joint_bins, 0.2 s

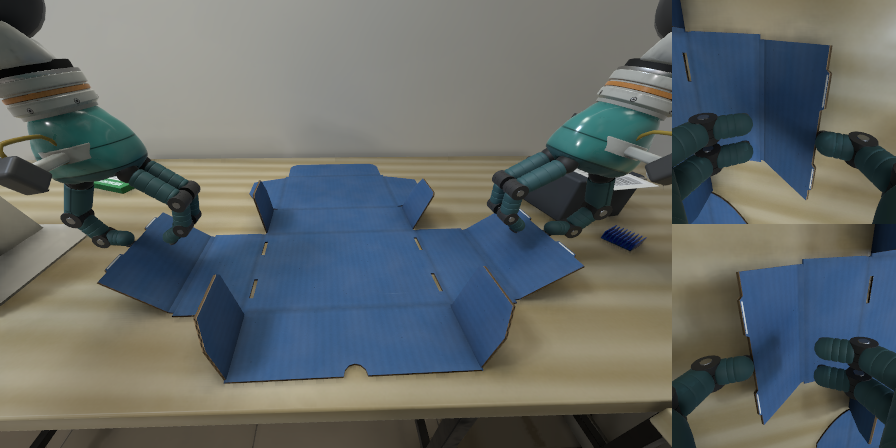R joints 69 69 -69 99 96 -66 -51, 465 -239 852, 0 27 -96, -4 96 27, 43, tips 0 -30 128, 12 29 130, -12 29 130. L joints 87 69 -92 106 94 -58 -34, 444 216 852, 1 -17 -99, -5 98 -17, 44, tips 0 31 129, 12 -30 130, -12 -30 130. Torso joints 475. Base. Head 0 34. Camera 195 0 1046, 83 0 -57, 0 -100 0

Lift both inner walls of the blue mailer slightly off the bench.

131 128 129 132 128 125 134 70 128 129 128 128 128 128 128 128 128 131 127 130 130 129 125 132 71 128 128 128 128 128 128 128 128 128 128 128 128 128 128 128
